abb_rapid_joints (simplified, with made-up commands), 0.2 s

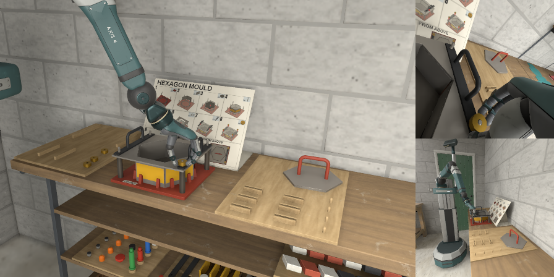R joints -42 60 97 -14 1, 499 410 117, -1 1 -100, 76 65 0, 24, tips 16 25 124, 20 68 125, 4 60 122. Torso joints 868. Base. Camera 988 -429 553, -41 84 -35, 89 45 3
MoveAbsJ [-41.5,60.4,96.6,-13.9,1.2], v10, fine, tool0;
g_MoveTo 23.7;
Set_thumb [15.6,25.4,124.2];
Set_index [20.3,67.9,125.0];
Set_middle [3.7,60.4,122.5];
Set_torso [868.3];
Set_base [0.0,0.0,0.0];

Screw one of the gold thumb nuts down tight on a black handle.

MoveAbsJ [-42.1,60.4,96.5,-14.2,-5.7], v20, fine, tool0;
g_MoveTo 27.5;
Set_thumb [15.5,25.4,124.1];
Set_index [21.0,67.6,125.5];
Set_middle [3.7,68.3,125.0];
Set_base [-0.2,0.0,0.1];
